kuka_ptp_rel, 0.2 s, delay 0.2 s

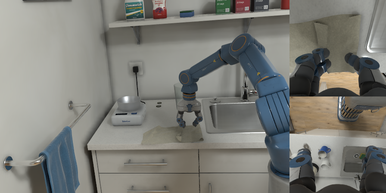R joints -21 -2 -10 105 -20 82 -75, 357 -221 1278, 0 0 -100, 0 100 0, 115, tips 0 -72 116, 15 70 117, -15 70 117. L joints -8 65 -67 76 46 58 38, 520 430 966, 0 4 -100, 4 -100 -4, 31, tips 0 27 115, 15 -26 117, -15 -27 117. Torso joints 260. Camera -790 423 1514, 94 15 -30, 13 -99 -8

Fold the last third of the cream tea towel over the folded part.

R: PTP_REL {A1 0.03, A2 -0.02, A3 -0.04, A4 0.00, A5 0.01, A6 -0.01, A7 -0.07}
L: PTP_REL {A1 0.65, A2 0.92, A3 0.92, A4 0.03, A5 0.63, A6 -1.44, A7 -0.06}
L: GRIP(25.3)
L: SET_thumb({thumb_x 0.0, thumb_y -1.0, thumb_z 0.4})
